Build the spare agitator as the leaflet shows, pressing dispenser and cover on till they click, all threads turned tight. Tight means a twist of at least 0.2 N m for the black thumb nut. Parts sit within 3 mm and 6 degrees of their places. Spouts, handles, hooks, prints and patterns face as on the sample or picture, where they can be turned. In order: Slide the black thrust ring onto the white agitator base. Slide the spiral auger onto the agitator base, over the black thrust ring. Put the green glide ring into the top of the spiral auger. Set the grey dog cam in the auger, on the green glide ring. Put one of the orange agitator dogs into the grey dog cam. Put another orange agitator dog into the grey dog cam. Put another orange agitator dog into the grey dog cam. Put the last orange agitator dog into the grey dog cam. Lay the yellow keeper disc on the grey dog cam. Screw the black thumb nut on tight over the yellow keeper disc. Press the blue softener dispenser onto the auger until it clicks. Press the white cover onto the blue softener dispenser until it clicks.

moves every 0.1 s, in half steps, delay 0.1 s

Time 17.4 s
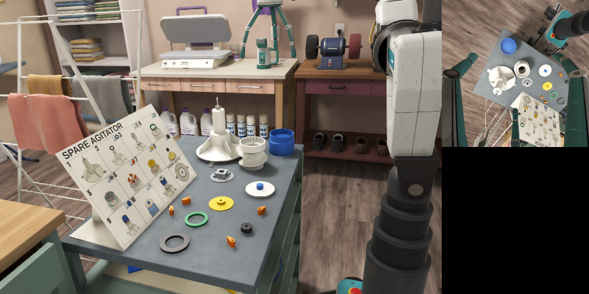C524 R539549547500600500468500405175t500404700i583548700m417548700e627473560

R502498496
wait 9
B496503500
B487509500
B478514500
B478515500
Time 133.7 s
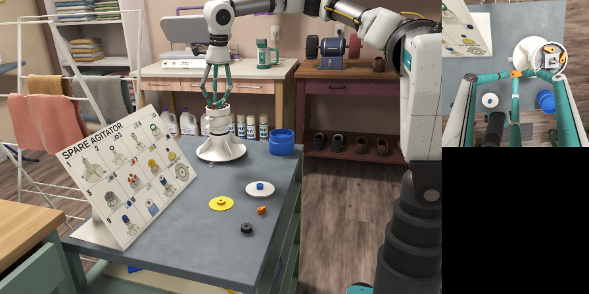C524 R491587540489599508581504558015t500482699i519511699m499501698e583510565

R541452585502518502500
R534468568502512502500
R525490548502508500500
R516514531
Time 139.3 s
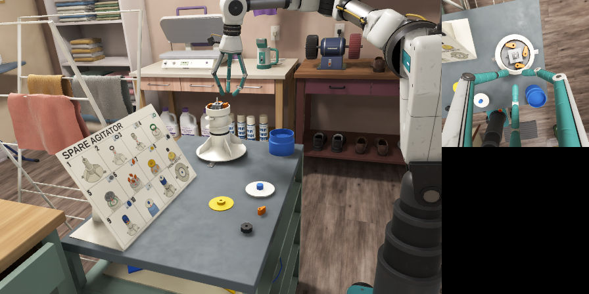C524 R502584553489599508586505550034t500477699i520512699m480512699e596511571

R524554379498510500500
R524560373496512498500i502501500m498501500e467502490
R526564373498512498500t500499500
R526564373498512498500t500499500
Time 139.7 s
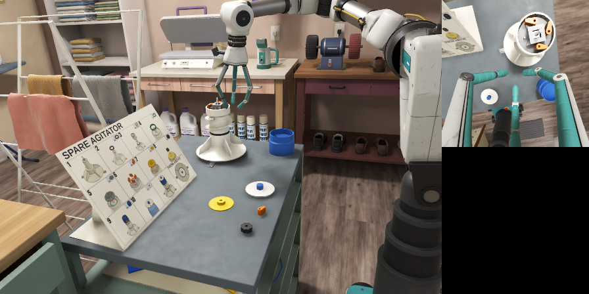C524 R505593534490599508589506545038t500475699i522513699m478513699e590511569

R526564373498512500500t500499500
R526564373496514500500
R526564373496514500500e432502465
R526564373496514498500
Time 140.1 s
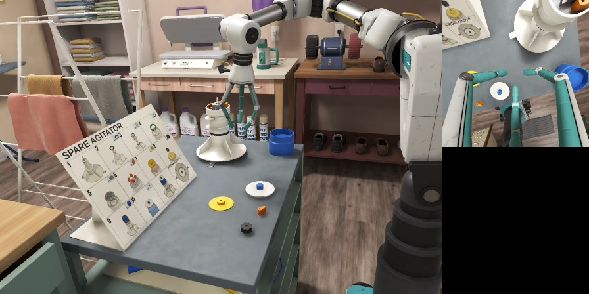C524 R509602516491599508592505539039t500474699i522513699m478513699e583511566

R526564373498512498500
R526564373498512498500
R526564375498512500500
R526564375496514500500
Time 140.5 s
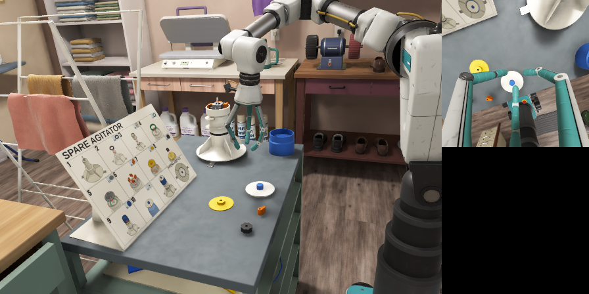C524 R513614494492599508595505532039t500474699i522513699m478513699e565512555

R526564373496514500500e413524426
R526564375498512500500
R526564377498512498500
R524560383498510500500
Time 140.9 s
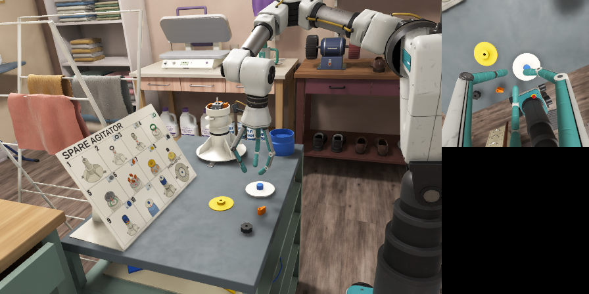C524 R518625474493600507597505525039t500474699i522513699m478513699e550516542

R521554395498508500500
R518544413
R514532435
R511520457
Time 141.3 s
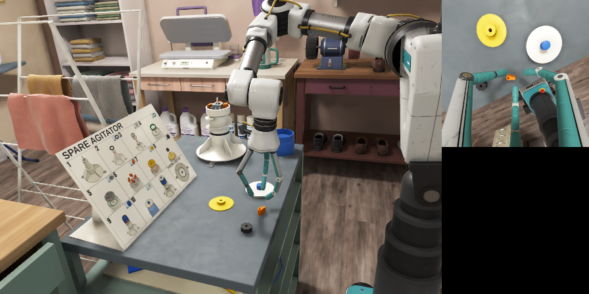C524 R520633459494600507598505521039t500474699i522513699m478513699e542520531

R508510476
hold
R502500496
hold
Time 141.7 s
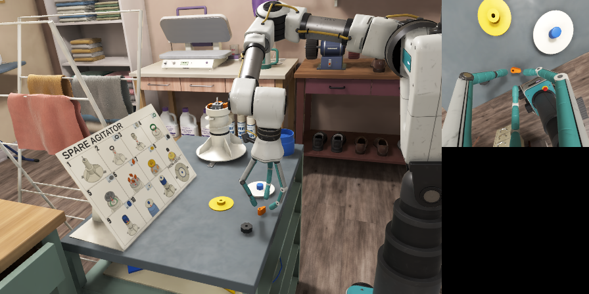C524 R522636454494600507598505520039t500474699i522513699m478513699e539523527

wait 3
R500500500
hold
hold
R502506498e500500502
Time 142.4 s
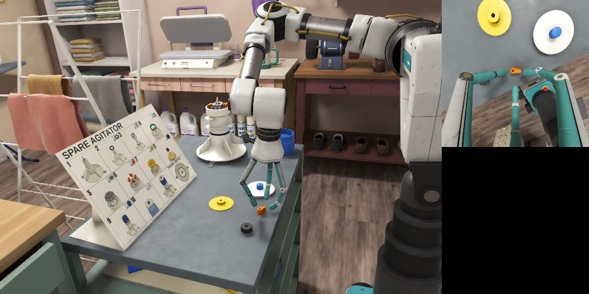C524 R522636454494600507598505520039t500474699i522513699m478513699e539523527

R502514498e498506500
R502524498e496516500
R500530498e494520496
R500528498e496520500
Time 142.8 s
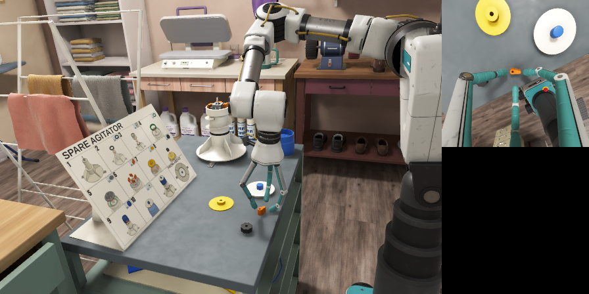C524 R522639454494600507598505520039t500474699i522513699m478513699e538524526

R500522496500500500500e496514498
hold
R502506498
hold
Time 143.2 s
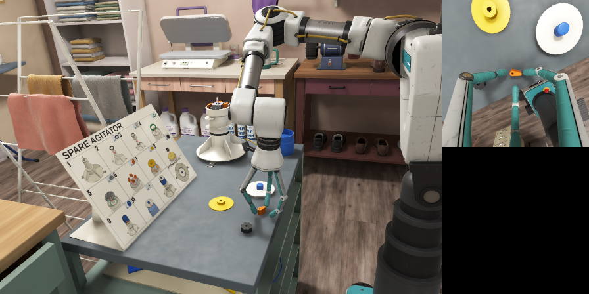C524 R522643454494600506598505520039t500474699i522513699m478513699e537526525

Rt500502500i498498500m502499500
Rt500505500i496497500m504498500
hold
Rt500505500i496498500m504498500
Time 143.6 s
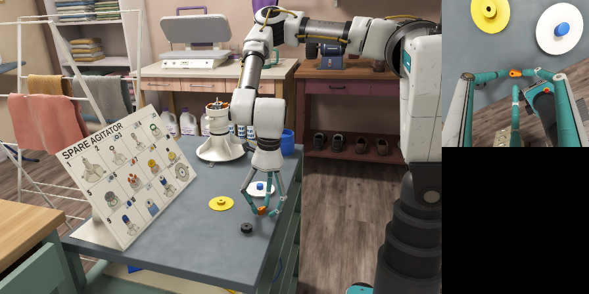C524 R522643454494600506598505520032t500478699i519511699m481511699e537526526

Rt500505500i496498500m504497500
Rt500499500i499500500
Rt500499500m504498500
Ri501499500m504498501
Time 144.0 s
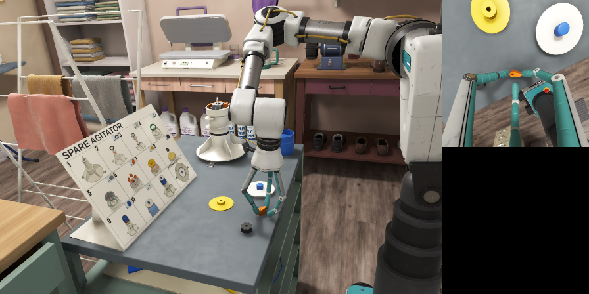C524 R522643454494600506598505520027t500479700i518511700m485509699e537526526

Rm504498500
Rm504497500
Rm505497500
hold
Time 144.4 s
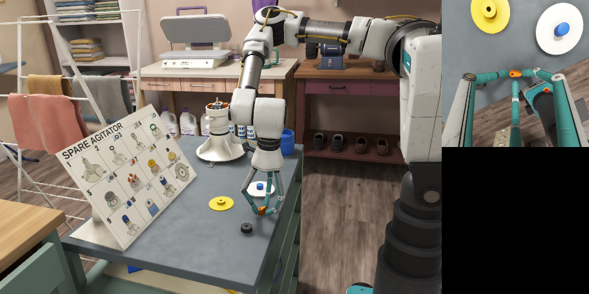C524 R522643454494600506598505520024t500478700i519511700m490506700e537526526

Rm505497500
Rm505497500
Rm505497500
Rt500505499i494496498m504498498
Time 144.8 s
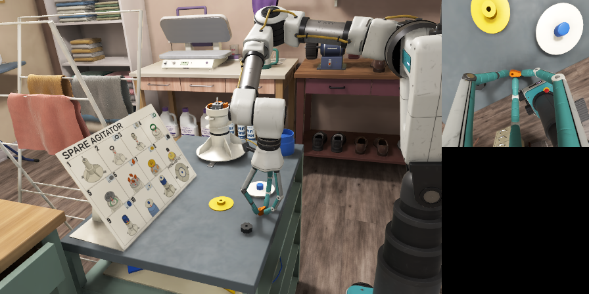C524 R522643454494600506598505520020t500478700i519511700m496502700e537526526

Rt500507498i491495497m504497497
Rt500507498i491495497m504497497
Ri493494498m504498498
hold
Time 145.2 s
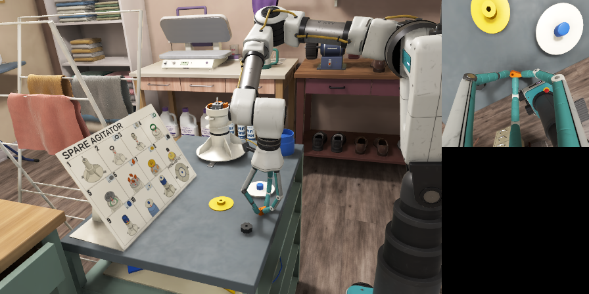C524 R522643454494600506598505520015t500481699i516511699m498501698e537526526

hold
R502492498i494493498
R500484498
R500470500
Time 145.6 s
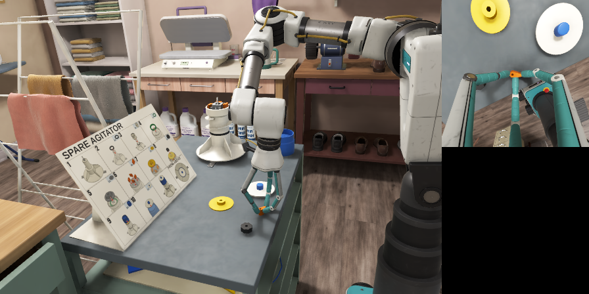C524 R522642454494600506598505520015t500481699i517511700m499501698e538526526

R498458506500502500500
R492444524500506500500
R485432547500510500500
R475426575500520498500
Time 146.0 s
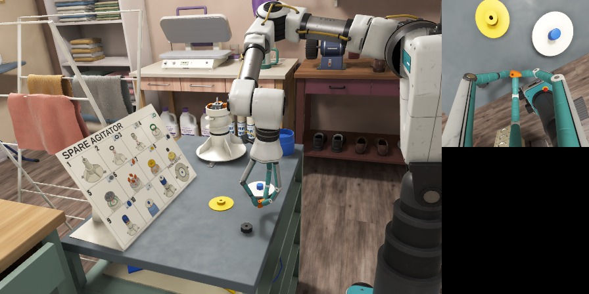C524 R520634457494600506598505518015t500481699i517511700m499501698e541521530

R468426596500532498500
R463426610500542498500e573462585
R460426616500546498500
R462428616502548498500
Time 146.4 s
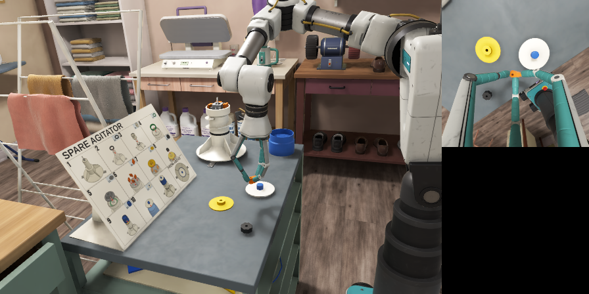C524 R516624472496600507600504501015t500481699i517511700m499501698e549517540

R462428616502548498500
R460430616502548498500
R460428618502548498500
R460428618502548500500
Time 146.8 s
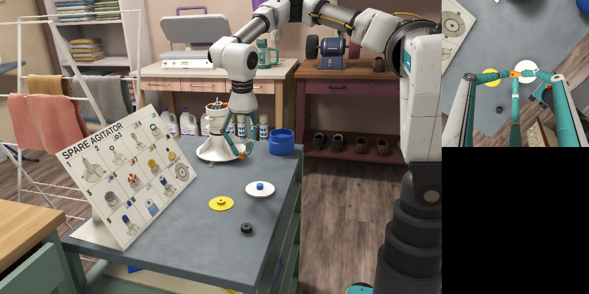C524 R508612493499600508596503472015t500481699i517511700m499501698e563511553

R460428616504548500500i493492497m503499499e550480531
R460428616504548500500e546476525
R460428616504550498500e537480518
R460428616504550500500
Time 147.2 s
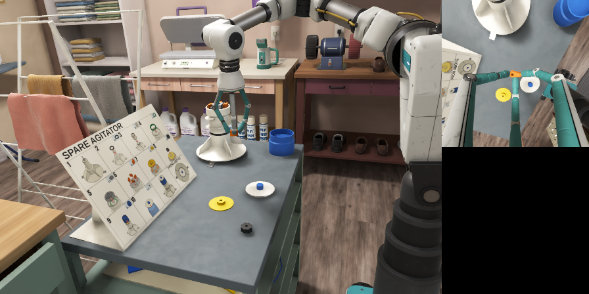C524 R502600513502600509585503447015t500481699i517510699m499501698e571508558

R460428618506550500500
R460428616506548500500
R462428616506546500500
R463432612506542500500
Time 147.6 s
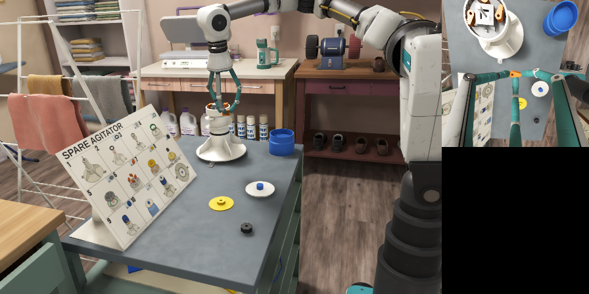C524 R496590530505599510569504428015t500481699i517510699m499501698e574506559

R465436606506538500500
R470450592504528500500
R475468577504518500500
R482494553
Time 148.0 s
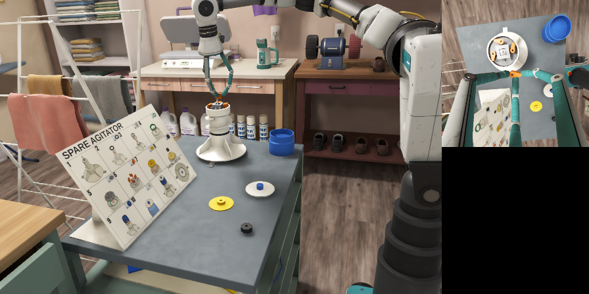C524 R490581548507599511553506415015t500481699i517510699m499501698e573505558

R490516535
R495534516
R500544506e496516504
R502544500
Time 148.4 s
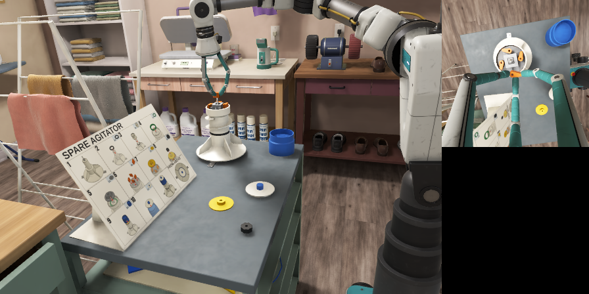C524 R489584553507599512552506415015t500481699i517510699m499501698e572507558

R502536498
R500520496m502499499
hold
hold
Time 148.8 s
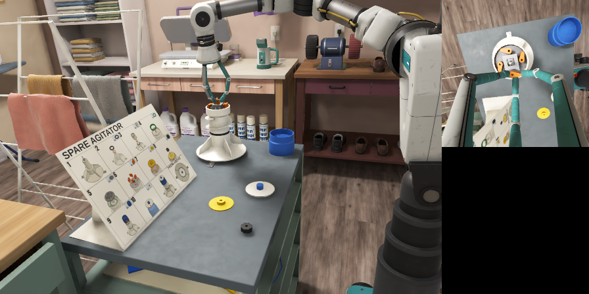C524 R489590553507599512552506415015t500481699i517510699m499501698e572508559

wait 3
R502496496
R502496494
hold
R502496496
hold
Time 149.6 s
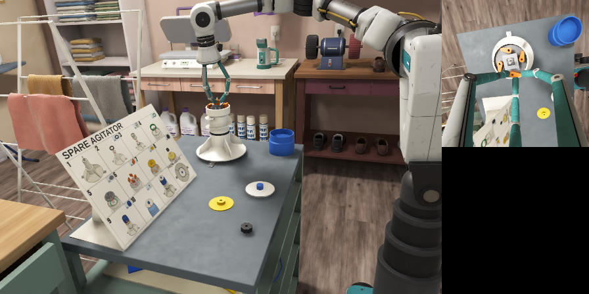C524 R489590553507599512552507415015t500481699i517510699m499501698e572508559

hold
R502498498500502500500
R500500498500506500500
R500504496500508498500
R500508496500508498500
R500510496502506498500
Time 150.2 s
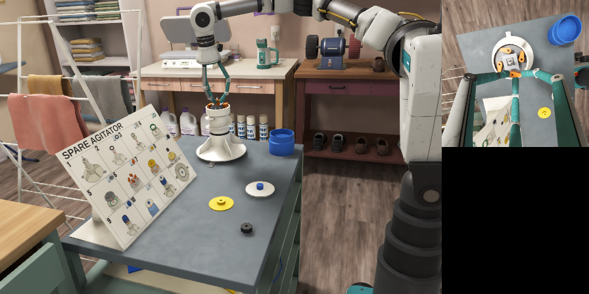C524 R489590553508599511549506413015t500481699i517510699m499501698e571509558

R500510498
R502510498
R502510496500502500500
R502512496
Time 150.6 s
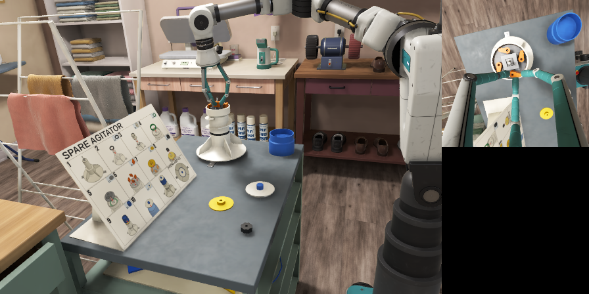C524 R489592553509599512547507412015t500481699i517510699m499501698e571509558

R502510496
R500508498
hold
hold
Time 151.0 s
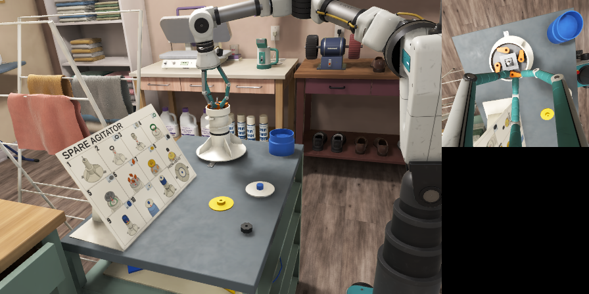C524 R489594553509599512547506412015t500481699i517510699m499501698e570510558

R502498496
hold
hold
R502496496500496500500t500505499i495494498m501499500
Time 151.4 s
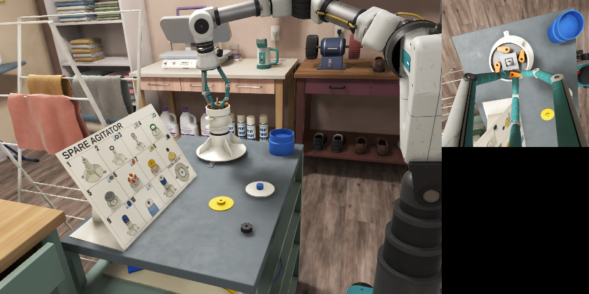C524 R489595553509599512547506412015t500481699i517510699m499501698e570510558

R502496496500492500500t500502500i498498500
R502496496500488500500t500499500i501500500m499500500
R502496496500488500500t500499500i501501500m499501500
Rt500498500i502501500m498501500
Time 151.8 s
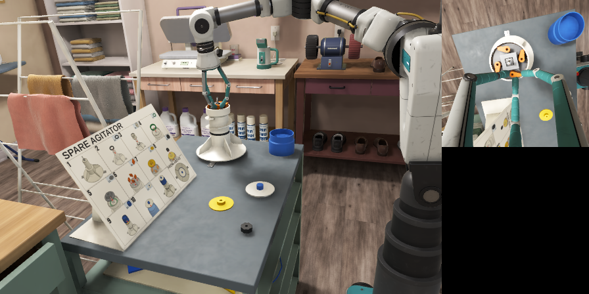C524 R489594553508599512550506413016t500480699i518511700m498501698e571510559

R502496496500494500500t500498500m497502500
R502492496t500496500i504502500m494504500
R502484496i502501500m489506501
R500472496t500499500i500500499m486508501
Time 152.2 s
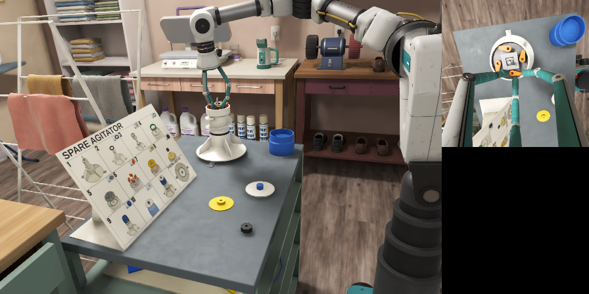C524 R489594552508599512553506416025t500476699i521513700m493504698e571510559

R500462498i498499500
R502452498t500502500
R502446498t500502500i499499500
R502452496
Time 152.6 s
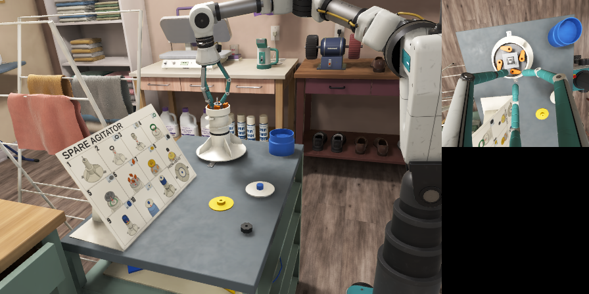C524 R489588553508599512554506416033t500476699i520512700m481511699e571508558

R502462496
hold
hold
hold
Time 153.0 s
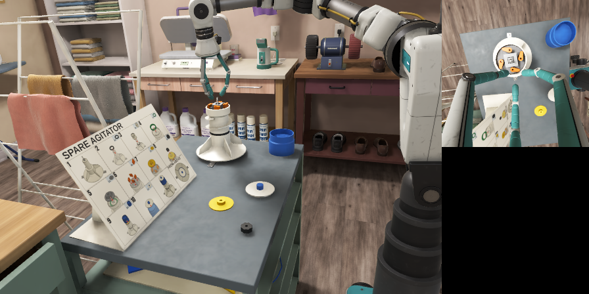C524 R489583552508599512554506416032t500477699i519511699m481511699e572506558

hold
R501496488i501500500m499500500
R502498476
R503508452500500502500
R502524432t500498500i501501500m498501500
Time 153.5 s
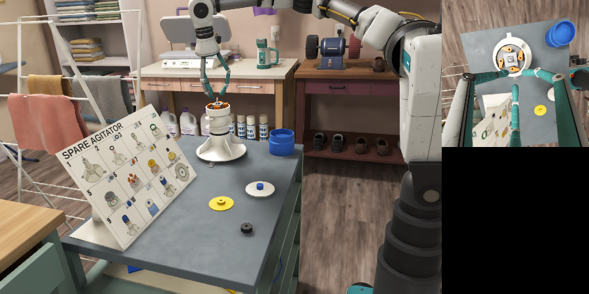C524 R489583551508599512553506416033t500477699i520511700m480511699e571506557

R504544412498500502500e486508493
R505562398496500502500t500497500i502501500m498501500
R505572388494500504500m499501500
R506578382494500504500t500498500i502501500m498501500
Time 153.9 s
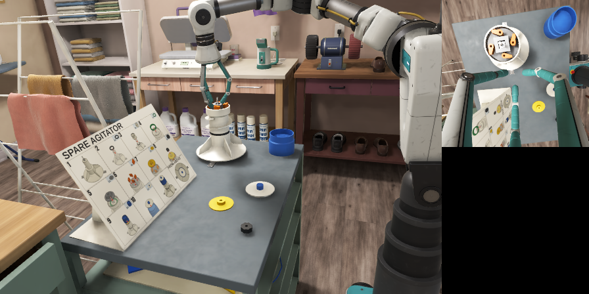C524 R489590537507599511553506416038t500475699i522512700m478512699e568507556

R506578382494500504500
R506580380494500504500t500499500i501501500m499501500
R506580382494500504500
R506580382492500503500e456528471
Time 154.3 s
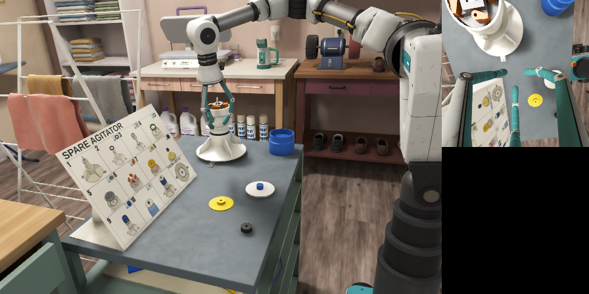C524 R489602521505600509553505416041t500473700i523513700m476513699e564510554

R506580382492500505500e456530467
R504580382e454532465
R506580380494500506500e448540461
R506580382494500504500e449546459
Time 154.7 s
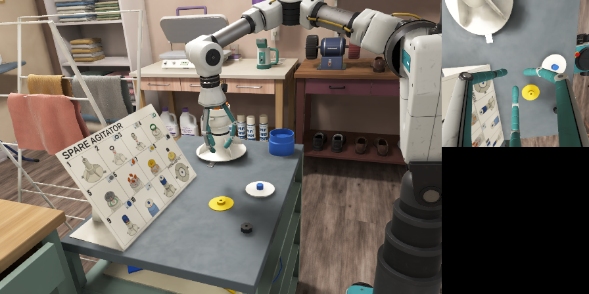C524 R490617500503600505553502415042t500473700i523514700m477514699e554516546

R506580384494500504500e449546455
R505576390494500504500e449546451
R504566402e457536453
R503554418496500502500
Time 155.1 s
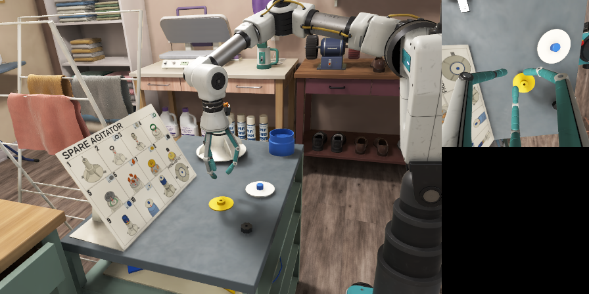C524 R490629483501600502553501415042t500473700i523514700m477514699e547521540

R504538440
R503526458498500502500
hold
R503504488
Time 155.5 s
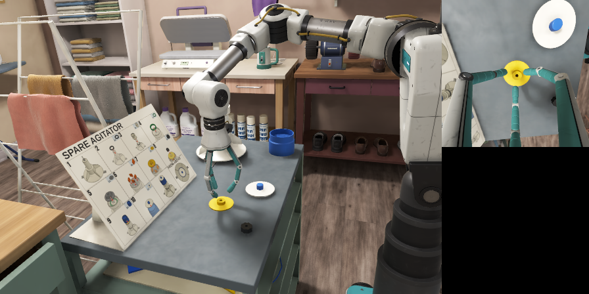C524 R490636472500600500553500415042t500473700i523514700m477514699e542525534

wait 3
R500498498
hold
R500502498
R502510498
